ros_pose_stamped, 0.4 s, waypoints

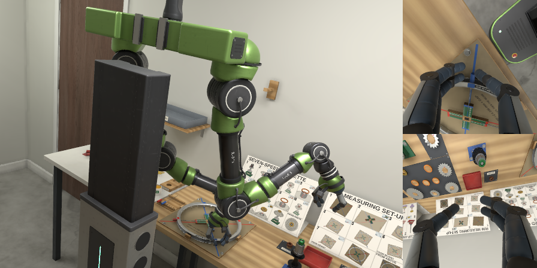R 455 -517 354, 37 -4 -93, 10 99 0, 38, tips 0 -28 145, 12 27 147, -12 27 147. L 341 -155 39, 13 -13 -98, -70 69 -18, 17, tips 0 18 146, 12 -17 146, -12 -17 146. Base. Camera -752 -694 914, 79 52 -31, 59 -80 16
right_pose: {position: {x: 0.4545, y: -0.5171, z: 0.3543}, orientation: {x: 0.051, y: 0.980, z: -0.009, w: 0.190}}
right_gripper: {position: 0.0380}
right_thumb: {thumb_x: 0.0000, thumb_y: -0.0282, thumb_z: 0.1454}
right_index: {index_x: 0.0115, index_y: 0.0267, index_z: 0.1466}
right_middle: {middle_x: -0.0115, middle_y: 0.0272, middle_z: 0.1467}
left_pose: {position: {x: 0.3408, y: -0.1555, z: 0.0390}, orientation: {x: -0.387, y: 0.917, z: -0.084, w: 0.035}}
left_gripper: {position: 0.0171}
left_thumb: {thumb_x: 0.0000, thumb_y: 0.0175, thumb_z: 0.1458}
left_index: {index_x: 0.0115, index_y: -0.0165, index_z: 0.1463}
left_middle: {middle_x: -0.0115, middle_y: -0.0168, middle_z: 0.1464}
base: {forward: 0.0000, left: 0.0000, turn_left: 0.000}

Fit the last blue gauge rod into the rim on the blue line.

right_pose: {position: {x: 0.4547, y: -0.5170, z: 0.3542}, orientation: {x: 0.051, y: 0.980, z: -0.009, w: 0.190}}
right_gripper: {position: 0.0386}
right_thumb: {thumb_x: 0.0000, thumb_y: -0.0284, thumb_z: 0.1454}
right_index: {index_x: 0.0115, index_y: 0.0271, index_z: 0.1466}
right_middle: {middle_x: -0.0115, middle_y: 0.0271, middle_z: 0.1468}
left_pose: {position: {x: 0.3361, y: -0.1488, z: 0.0464}, orientation: {x: -0.388, y: 0.917, z: -0.084, w: 0.035}}
left_gripper: {position: 0.0175}
left_thumb: {thumb_x: 0.0000, thumb_y: 0.0171, thumb_z: 0.1459}
left_index: {index_x: 0.0115, index_y: -0.0168, index_z: 0.1463}
left_middle: {middle_x: -0.0115, middle_y: -0.0171, middle_z: 0.1464}
